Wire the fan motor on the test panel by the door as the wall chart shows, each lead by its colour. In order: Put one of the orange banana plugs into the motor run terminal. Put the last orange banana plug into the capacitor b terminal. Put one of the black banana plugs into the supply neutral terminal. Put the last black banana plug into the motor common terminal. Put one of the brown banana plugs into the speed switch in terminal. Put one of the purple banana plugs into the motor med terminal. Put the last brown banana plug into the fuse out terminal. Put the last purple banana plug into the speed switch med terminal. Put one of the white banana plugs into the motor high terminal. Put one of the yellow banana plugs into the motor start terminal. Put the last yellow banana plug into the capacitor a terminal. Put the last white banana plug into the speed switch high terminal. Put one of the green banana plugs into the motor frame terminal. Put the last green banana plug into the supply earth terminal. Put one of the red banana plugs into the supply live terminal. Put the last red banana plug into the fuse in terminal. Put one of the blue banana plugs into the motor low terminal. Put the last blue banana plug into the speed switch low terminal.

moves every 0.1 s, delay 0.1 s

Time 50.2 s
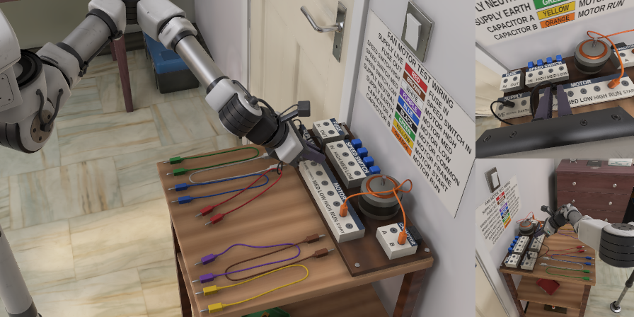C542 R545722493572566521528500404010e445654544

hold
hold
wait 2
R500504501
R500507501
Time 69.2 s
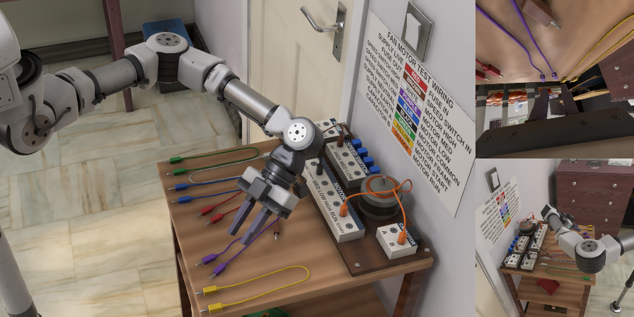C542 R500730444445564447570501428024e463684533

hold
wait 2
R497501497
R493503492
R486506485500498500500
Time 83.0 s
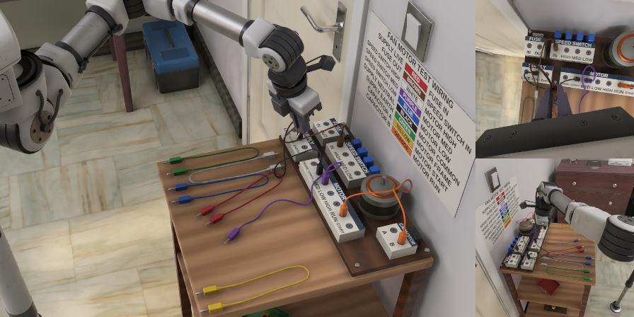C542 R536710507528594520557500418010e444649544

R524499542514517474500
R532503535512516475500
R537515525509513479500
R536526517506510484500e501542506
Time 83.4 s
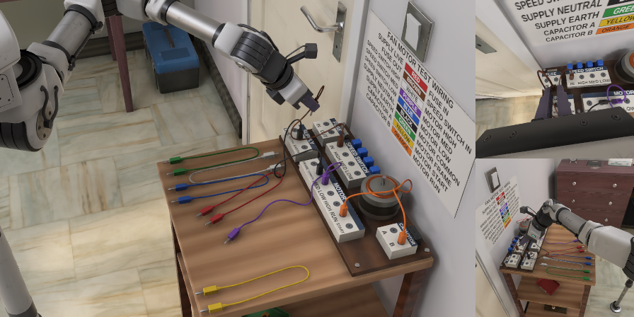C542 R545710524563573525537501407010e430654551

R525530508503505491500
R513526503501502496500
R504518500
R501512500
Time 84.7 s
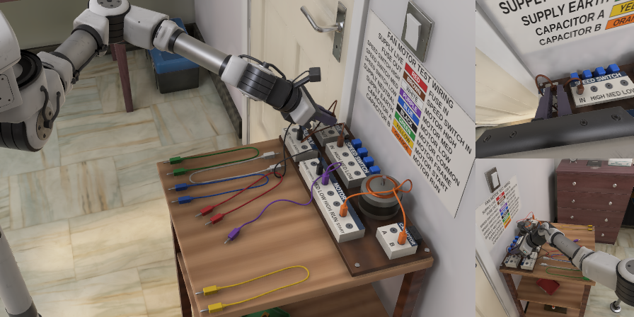C542 R556725528575562522528501404010e431671553

R500506500
R500505500
R501507500
R500507500
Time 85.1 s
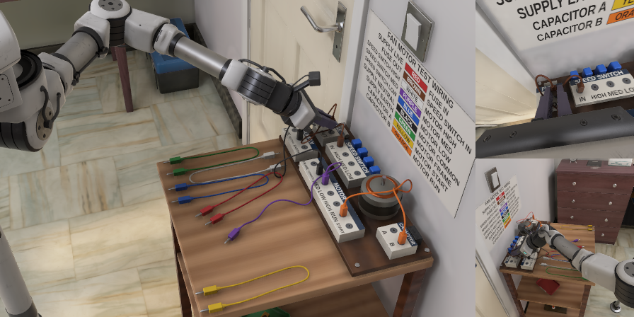C542 R556727528576561522528501404010e431673553

R500507500
hold
hold
hold
R500504500
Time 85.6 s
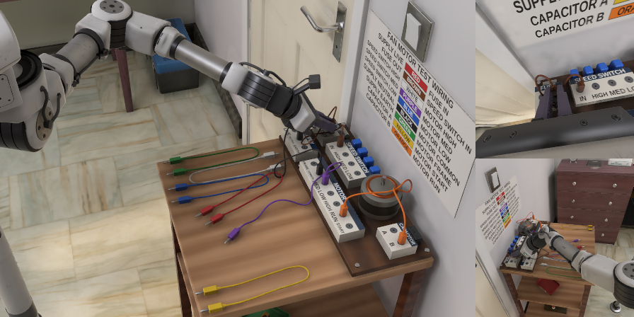C542 R556729528576561522528501404010e432674553

R500509500
R500512500499500501500
R500512500
R500510500
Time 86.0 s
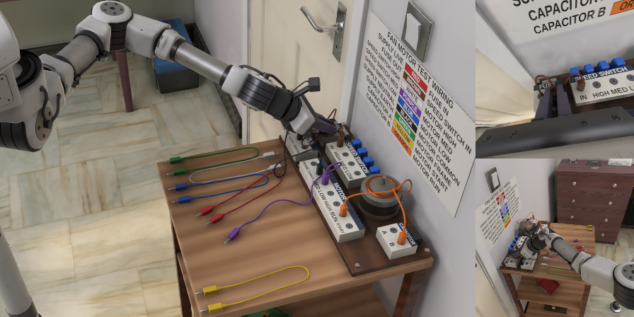C542 R556730528576561522528500404010e432676552

hold
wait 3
R500506500
R500502500500500502510
R500501500500500501507
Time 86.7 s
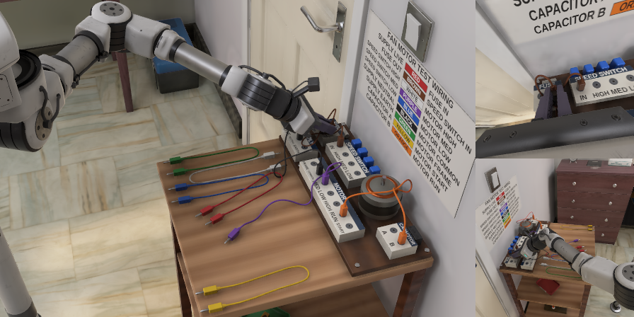C542 R556730528576561522528500404010e432675553

hold
hold
hold
hold
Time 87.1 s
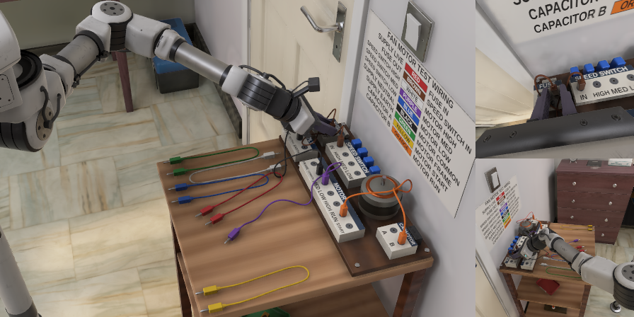C542 R556731528576561522528500404018e432675553

hold
hold
R495494499
R489487496
R478474492500499501500
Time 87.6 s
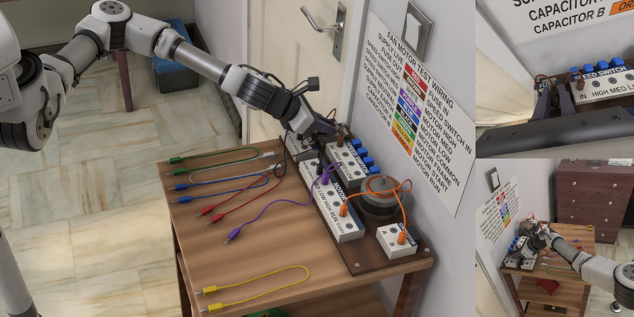C542 R555729527576562522528500404017e431675553

R469466486499499504500
R463465479496496512500e490459500
R462471471492493522507
R465481464488490529500
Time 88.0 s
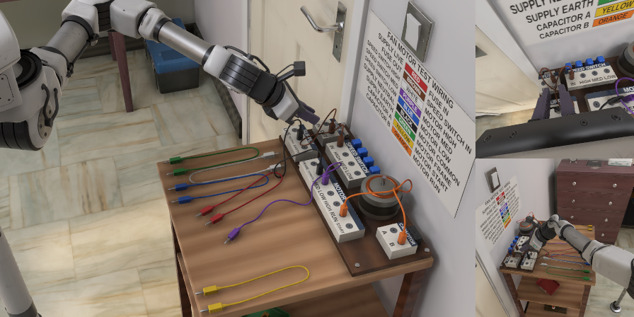C542 R540716520564573523533500406017e426659553

R467489459486489533500
R470497457485489533500
R472500455483489533500
R474502454482489532500
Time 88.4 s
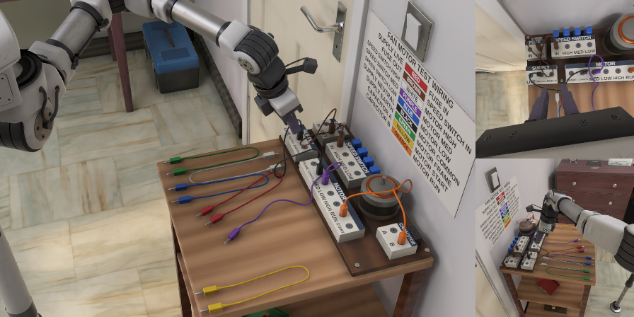C542 R529713506530594515545500411024e435650548

R474502454481489532500
R475503455480489531500
R475503456478489530500
R476504457477489528500
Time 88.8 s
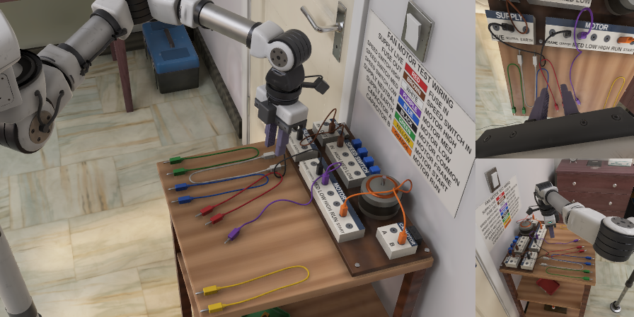C542 R517714487482597487559501420024e451655541

R476506458477489527500
R478513461476489526500
R480522465476489524500
R486532475481492518500
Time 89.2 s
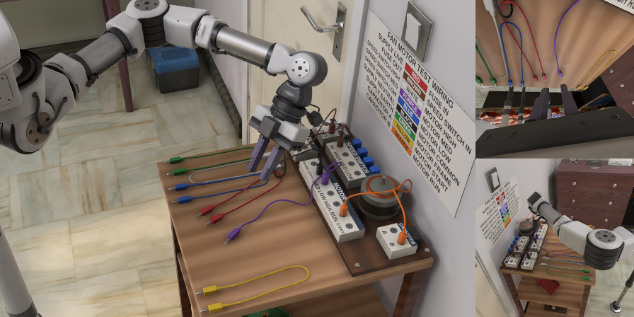C542 R509717473456580458570501428024e455666540

R492536484487495512500
R496530492
R499521497498499502500
R500510500
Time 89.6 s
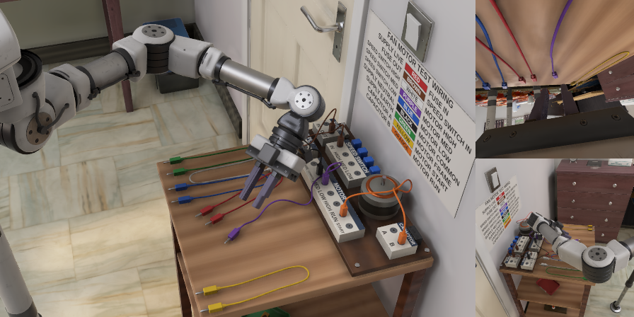C542 R506730467448565444574501433024e456682539

hold
R500500501
hold
hold
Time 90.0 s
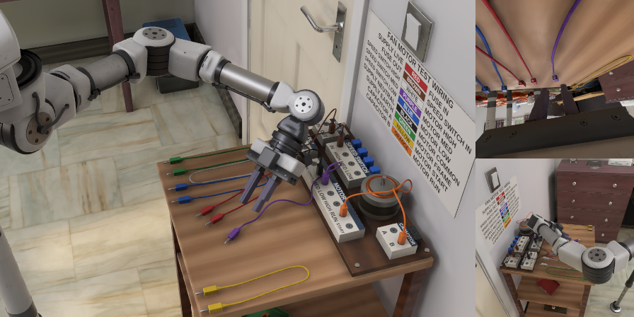C542 R506731467448565444574501433024e456684539

hold
R497501496
R493503492500499500500
R487506484500498500500
R483509479500496500500
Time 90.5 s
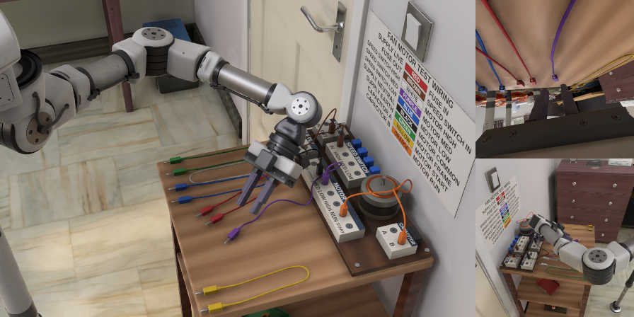C542 R504732465449565444575501433024e455684539

R483515477500496500500
R486519482500497500500e493508503
R492518489
R497514496500499500500
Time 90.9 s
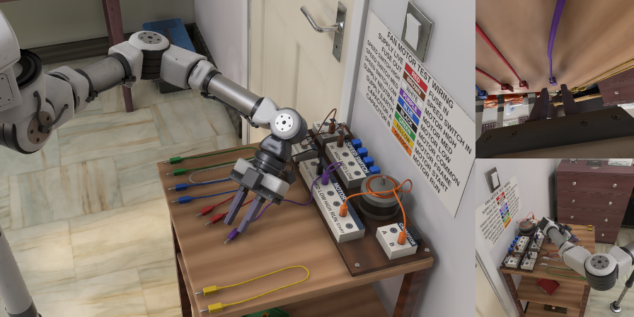C542 R498738457451565441577501437024e452687541

R500509500
R500506501
hold
hold
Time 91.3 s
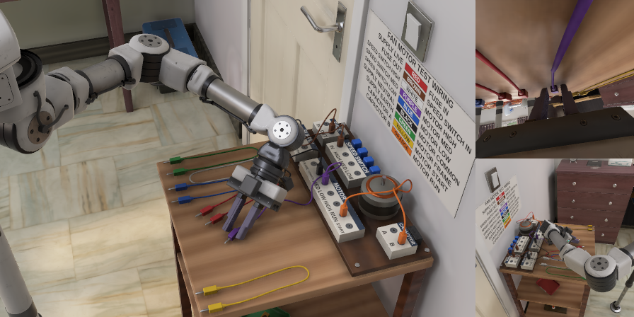C542 R497741457452565441578501437024e452689541

R500502500500500500476
hold
hold
hold
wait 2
